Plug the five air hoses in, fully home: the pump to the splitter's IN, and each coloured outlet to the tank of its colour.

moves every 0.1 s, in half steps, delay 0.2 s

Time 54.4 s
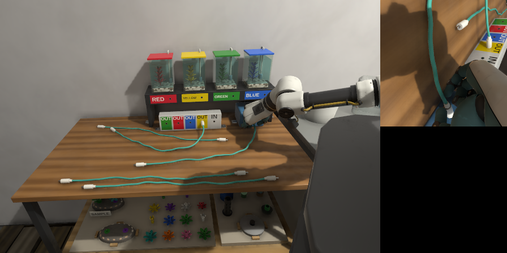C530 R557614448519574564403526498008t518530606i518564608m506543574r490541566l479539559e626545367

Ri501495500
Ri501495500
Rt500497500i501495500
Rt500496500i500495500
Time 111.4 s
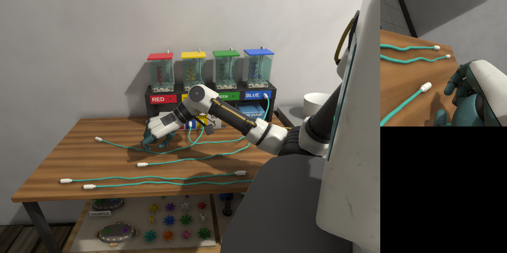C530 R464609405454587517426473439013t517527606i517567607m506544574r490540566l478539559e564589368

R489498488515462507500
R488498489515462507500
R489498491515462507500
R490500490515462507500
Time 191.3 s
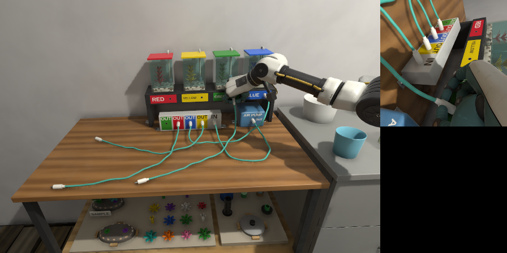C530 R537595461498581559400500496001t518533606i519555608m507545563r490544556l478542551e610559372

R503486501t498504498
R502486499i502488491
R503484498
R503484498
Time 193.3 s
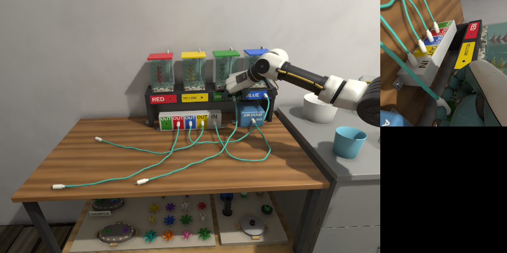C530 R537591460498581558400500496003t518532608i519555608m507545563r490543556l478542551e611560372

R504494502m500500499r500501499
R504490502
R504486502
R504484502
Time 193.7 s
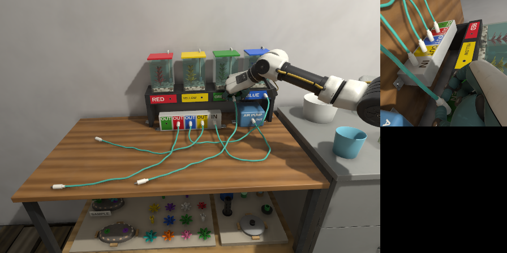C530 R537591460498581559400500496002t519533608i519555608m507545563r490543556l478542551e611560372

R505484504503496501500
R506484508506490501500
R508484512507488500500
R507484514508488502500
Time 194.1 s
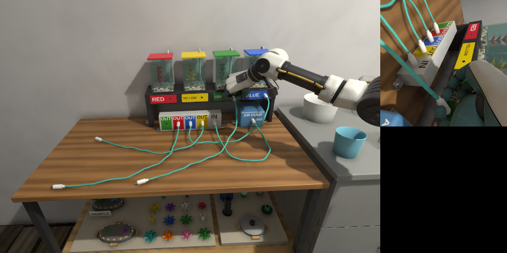C530 R537591460496581559400500493002t519533608i519555608m507545563r490543556l478542551e611559373

R507486514508488502500
R509486516507486503500
R508484519506486501500
R508484522507488500500t501525481i506474480l500500499
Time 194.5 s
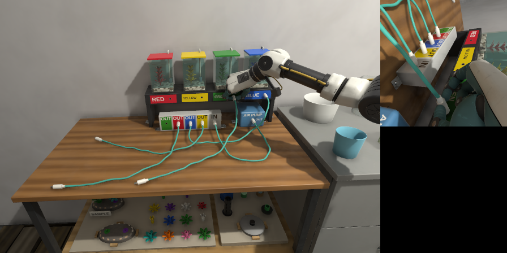C530 R537591460490579561401500484002t520533607i519555608m507545563r490543556l478542551e613558374

R508484519
hold
R508488512503500501500
Rt497523483
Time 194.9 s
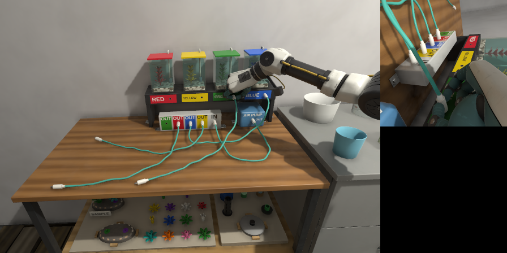C530 R536590462487577562402500479001t524534606i519555608m507545563r490543556l478542550e612556375

hold
hold
R506492505t497513493i503485491
R504494502t500500499i500499500
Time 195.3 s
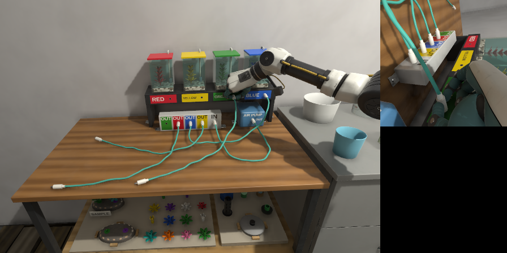C530 R536590462486577562402500478001t524535606i519555608m507545563r490543556l478542550e612556375

R503494501t500498500i500502500
R502496496t500495501i499504500
R503500486500510500500t498493501i499508499m500499503r500499502l500499501
R502502472500520500500t495495500i499508499m500499507r500498505l501498505
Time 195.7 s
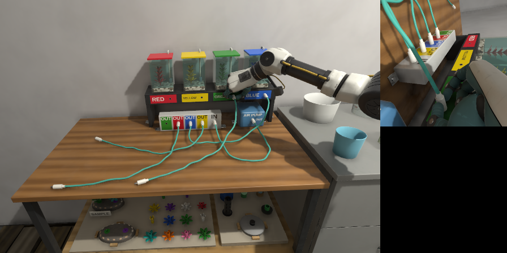C530 R537590463486577563402500479003t525533606i518557609m507545563r490543556l478542550e613557375

R504502463500526500500t495500499m500498507r500499504l501499504
R505500465500526500500t496502500i500501500m499499507r500498506l501498504
R503498476500518500500t497503500m499500505r500499505l501499504
R502496489i500498500l500499504
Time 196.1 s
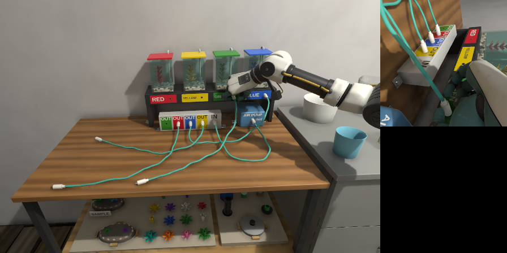C530 R538591457496577564400500494010t520529606i517565608m507543570r490542561l478540555e615564371

hold
Rm500500501r500500502l500500502
hold
hold
R501494502
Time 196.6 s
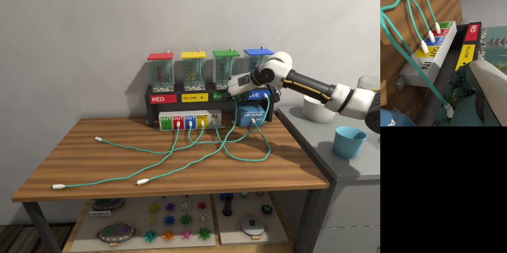C530 R538591456499577564400500498008t518531607i518564608m506543573r490541566l478539559e616565370

R501494504t500504500i501495500
hold
R502494499i501495500
Rt500502500i500495500
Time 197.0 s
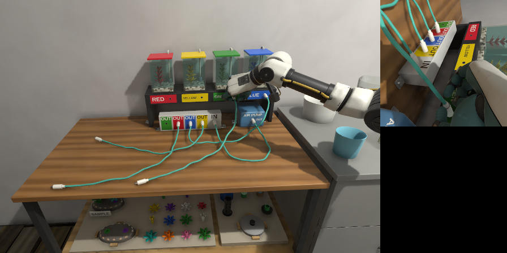C530 R538591457498577564400500497005t518532607i518562608m506543574r490541566l478539560e615564370

Ri500495500
Rt500502500i500495500
Rt500502500i500500499
Rt500503500
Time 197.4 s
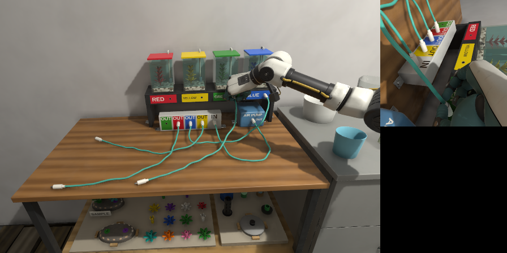C530 R538591457498577564400500497000t518536607i518556608m506543574r490541566l478539560e615564370

Rt500503500
Rt500502498i501495499r500500499
Rt500502497i501494498m500500498r500500497l501501498
R502496499t500503497i501493497m500500497
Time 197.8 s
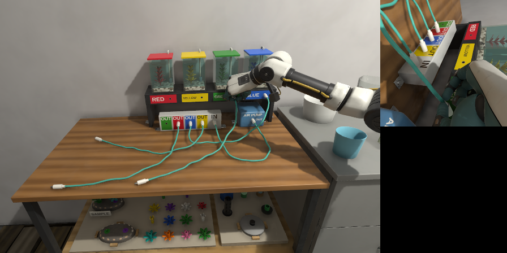C530 R538591457499577564400500498000t518538607i518557608m506543574r490541566l478539560e615564370

R503496501t501505497i501493497m500500497r500500497l501500497
R502496503i501493497m500500497r500500497l500500498
R502494506t501507497m500500497l500500498
R501494509t501507496i502492496m500500497r500500497l500500498
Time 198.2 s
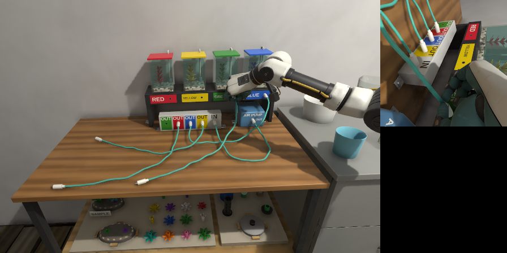C530 R538591457498577564400500497000t517536606i519555608m506543571r490541563l479539557e615564370

R504494512t501508496m500500497r500500497l500501498
R505494514t500509496i502491495m500500497l500501498
R503494515t499509496r500501498l500501498
R504492517i500490495m500501498l500501498
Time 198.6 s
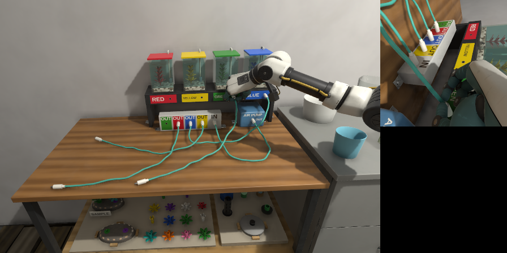C530 R538591458498577563400500497000t520537605i520555608m506543567r490541559l479540554e614563371

R506490515t499510496i499490495m500501498r499501498
R507490517
R507490517
R508490519t499510495m500501499r500501499l500501499
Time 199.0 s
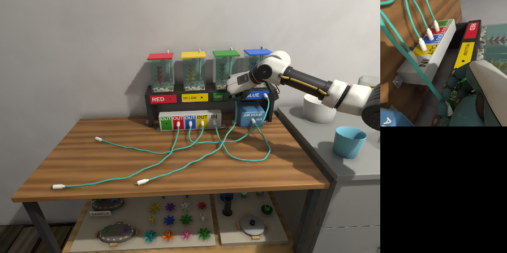C530 R537591459498578563400500497000t520537605i520555607m506544564r490542557l478541552e613562371

R509488520
hold
hold
hold
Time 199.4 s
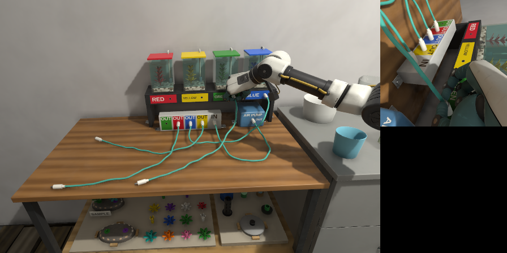C530 R538591459498578563400500497000t520537605i521555607m506545563r490542556l478542551e613562371

R504492502t499508497i500491496l501499500
R501494487t498501500i499498498m500499504r500499502l501498502
R502484472t498493501i499508500m500498508r500498507l501498506
R505472455500498500500t498489503i498512500m500500508r500498509l501498507
R509468433501486497500i498512500m500500507
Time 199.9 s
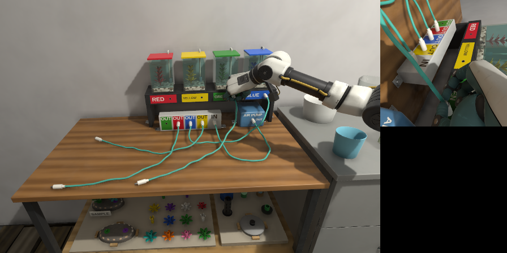C530 R538591458498577564400500497000t519537605i519555608m506545564r490542557l478541552e614563371

R514476418501474494500t499495500i498506500m500500504r500500504l500499503
R517492413500466493500
R517504413500460493500t500500499l500500501
R517512415500460493500
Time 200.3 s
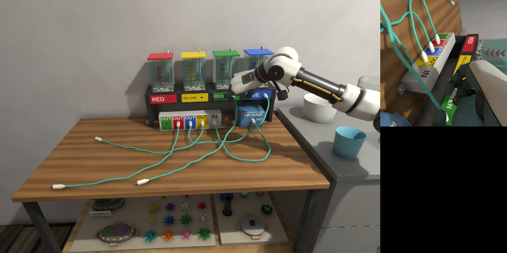C530 R540586445493577564401503486014t517527607i517568607m506544574r490540566l479539559e627568371

R518518417500460493500
R519520419500460493500
R520522423499460496500
R519524426499458496500
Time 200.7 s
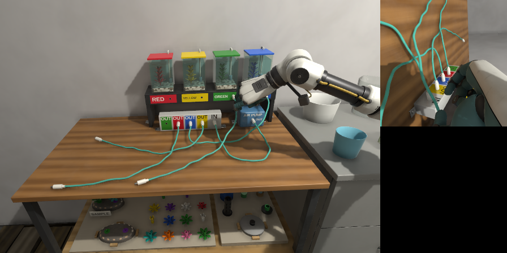C530 R543590429480577561408508461014t517527606i517568607m506544574r490540566l479539560e641569372

R519526429499460496500
R519526429499460496500
R518526431498460497500
R518526434498460497500
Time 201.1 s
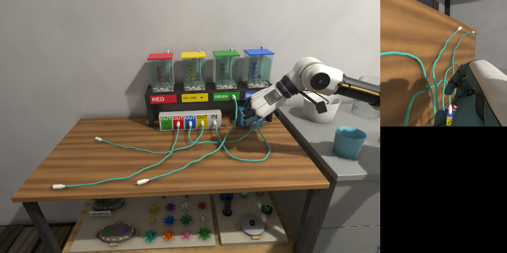C530 R545594416468577555421510440014t517527606i517568607m506544574r490540566l479539560e649566373

R516528435498460497500
R516528438498460497500
R516528438498460497500
R515528441497460495500
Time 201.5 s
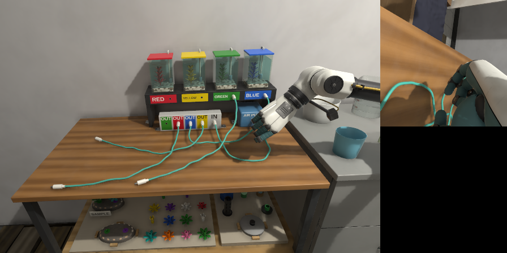C530 R549601401455579542443511419014t517527606i517568607m506544574r490540566l479539560e657563374

R515526444497460495500
R512526448496464498500
R513522455496472498500
R510514472498482497500
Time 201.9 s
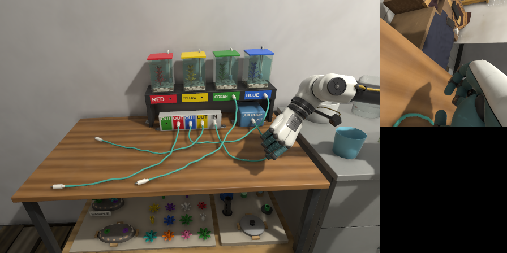C530 R552607389448581528468511406014t517527606i517568607m506544574r490540566l479539560e657565373

R504502488
hold
R499496498
hold
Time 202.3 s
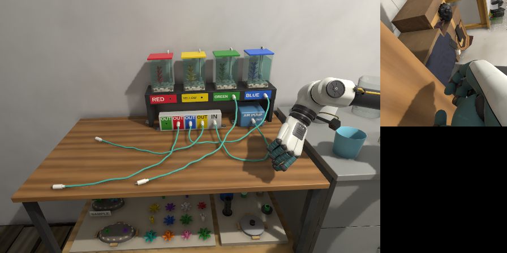C530 R553610384446581521478510403014t517527606i517568607m506544574r490540566l479539560e656566372

hold
hold
R499498498
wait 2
R499498498
hold
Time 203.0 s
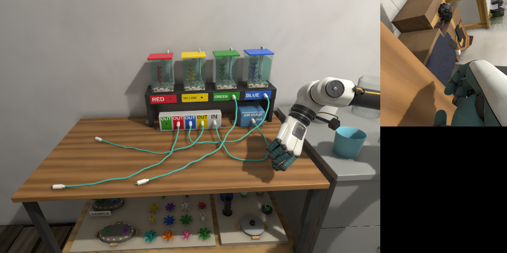C530 R553610384446582521478510403014t517527606i517568607m506544574r490540566l479539560e656566371

hold
B501500500
B506500502
B513499505
B520498507
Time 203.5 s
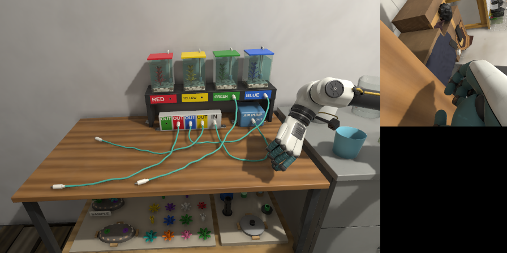C530 R553610384446582521478510403014t517527606i517568607m506544574r490540566l479539560e656567371

B526498509
B533498511
B538498513
B543497514
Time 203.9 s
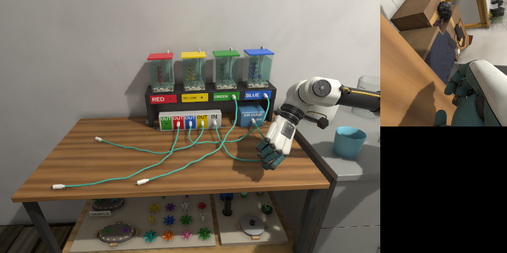C530 R544610386445581520480510403014t517527606i517568607m506544574r490540566l479539560e647567375

B545497515
B549497517
B552497518
B553497518
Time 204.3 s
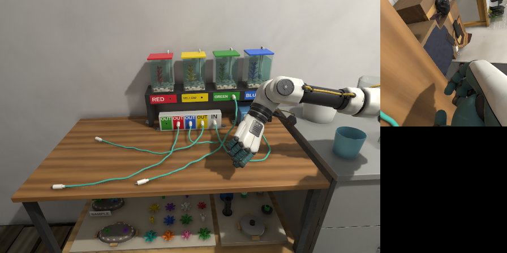C530 R523610389445581518484510402014t517527606i517568607m506544574r490540566l479539560e626567383

B554497518
B553497518
B552496518
B548497517
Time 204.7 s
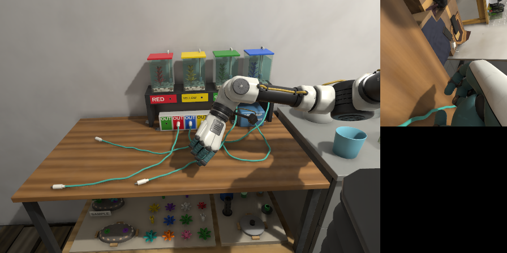C530 R496610392444582515489510401014t517527606i517568607m506544574r490540566l479539560e600567391

B546497516
B542497514
B537497512
B532498511
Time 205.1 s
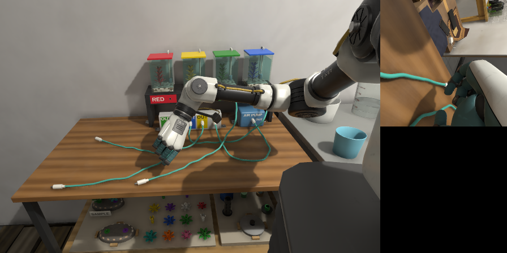C530 R467610394443582511495510401014t517527606i517568607m506544574r490540566l479539560e569567399

B526499509
B519499507
B513499504
hold
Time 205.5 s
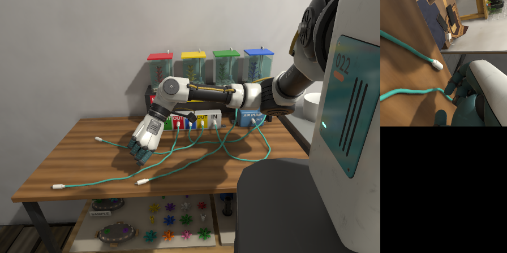C530 R453610394443582510498510401014t517527606i517568607m506544574r490540566l479539560e557566402

hold
hold
hold
hold
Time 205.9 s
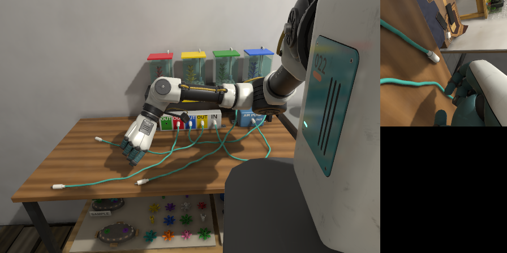C530 R449610394443582509498510401014t517527606i517568607m506544574r490540566l479539560e553566403

hold
hold
hold
hold
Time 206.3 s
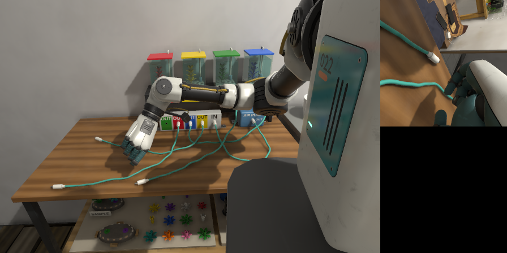C530 R449610394443582509498510401014t517527606i517568607m506544574r490540566l479539560e553567403

R509492484498488501500
R516490470495476503500
R522490461493466505500
R523492460492464506500
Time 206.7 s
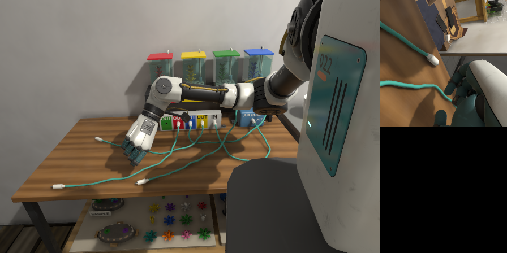C530 R451609392442581504506509401014t517527606i517568607m506544574r490540566l479539560e553566403

R523494460490464507500
R522500461490466507500
R520508462490466507500
R519516465490468507500
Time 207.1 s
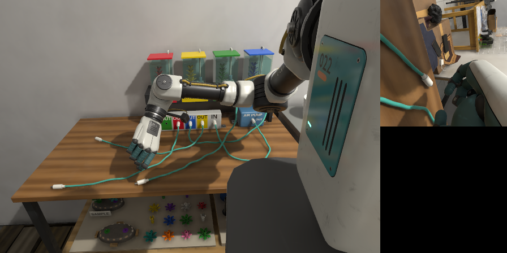C530 R455609384439578487526504404014t517527606i517568607m506544574r490540566l479539560e553565404

R515524473492476506500
R507528483495486503500
R503518491
R502506496
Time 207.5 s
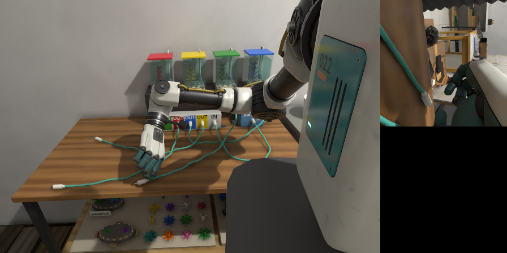C530 R458613377440574470545500411014t517527606i517568607m506544574r490540566l479539560e551570400

hold
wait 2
R498512497502508499500
R495524496502516499500
R498528497500514500500
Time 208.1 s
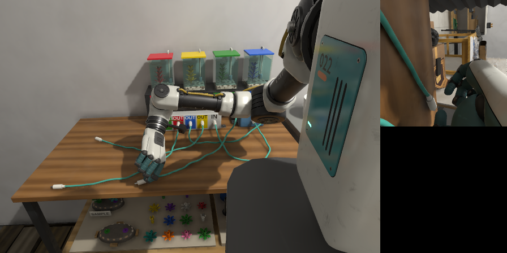C530 R458615377440574470545500411014t517527606i517568607m506544574r490540566l479539560e551571399

R501522497
R501514497
R499508498
R500504500
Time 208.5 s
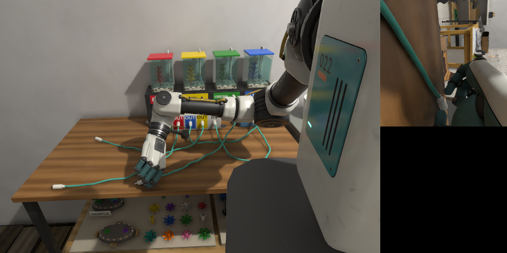C530 R458620377438574474538500408014t517527606i517568607m506544574r490540566l479539560e553574396

hold
Ri500499501
Rt501504501i500496501
hold
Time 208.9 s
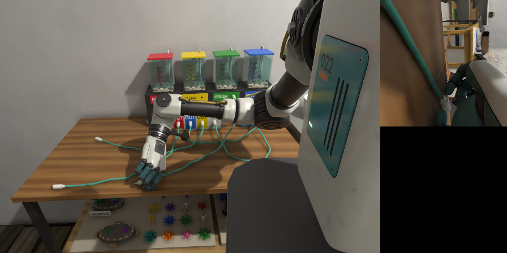C530 R458621377438574474538500408013t517527606i517568607m506544574r490540566l479539560e552574396

Rt501504500i501495500
Ri501495500
Rt501502500i501495500
Rt501498500
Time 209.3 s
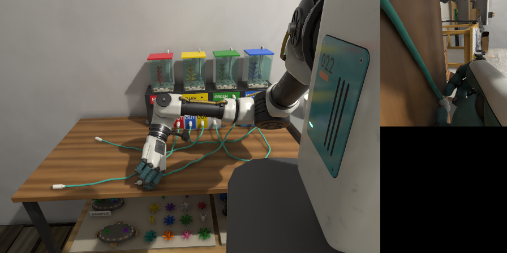C530 R458620377438574474538500408008t517531606i518565608m506544574r490540566l479539560e552574396

Rt500496500i500495500
hold
Ri500495500
Rt500501500i500499500
Rt501504499i501498499m500500499r500500499l500500499
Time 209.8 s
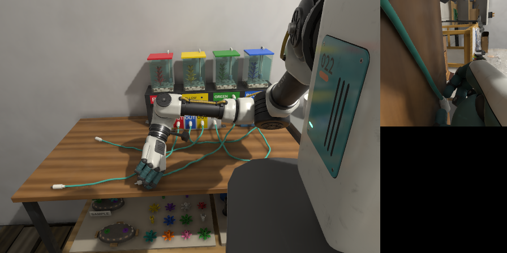C530 R458620377438574474538500408009t517528606i518561607m506544574r490540566l479539560e552574396

Rt501507498i501496498m500500497r500500497l501500497
R498500501t501506498i501494498
R500490500m500500497r500500497
R500482500t500503499i500496499m500500497r500500497l501500497
R501474497t500503499i500497499m500500497
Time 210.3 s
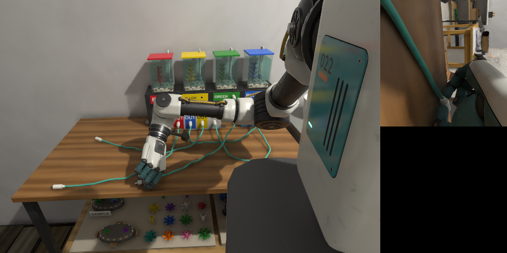C530 R458620377438574474538500408003t518533605i519558606m506544571r490540563l479539557e552574396

R501474497t500502500i500498500m500500497r500500497
R501472497t500501500m500500497r500501497l500501498
R501478497m500501498r500501498l500501499
R501486497t500502499i500497499
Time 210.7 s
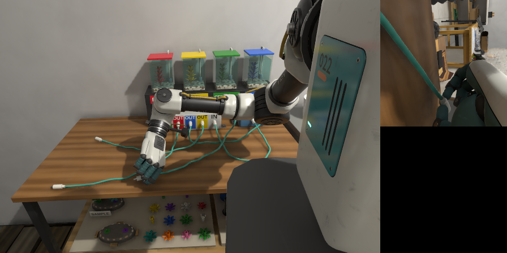C530 R458616377438574475538500408002t518534606i518558607m506544567r490540560l479539554e553571399

Rr499501500l500501500
hold
hold
R504488512505506497500t500504498i501495498m500500501
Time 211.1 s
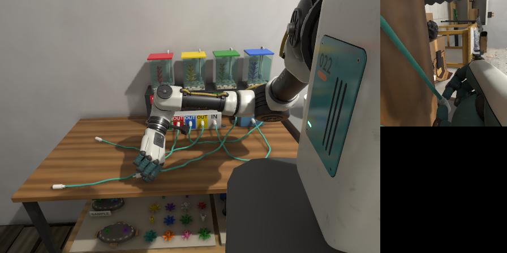C530 R458614377438574474538500408002t518534606i518558607m506544566r490541559l479541553e553570400

R505480525510514490500t501507497i502492496m500499500r500501499
R509480538515524487500t501508497i502491496m500500498r500501498l500500499
R510486539517530486500t501509496l500500498
R510490542517532486500m500501498r500501498l500501498
R508490540516532484500i501491495m500501498r500501498
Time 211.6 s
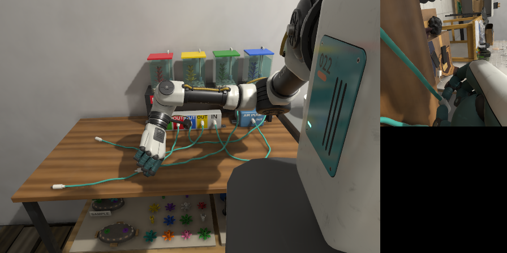C530 R459612382440579484530504405002t518534606i519558608m506544566r490542558l478541553e556565404

R508492540516532484500
R508492543514534485500
R509494545513534484500
R509496545511534485500
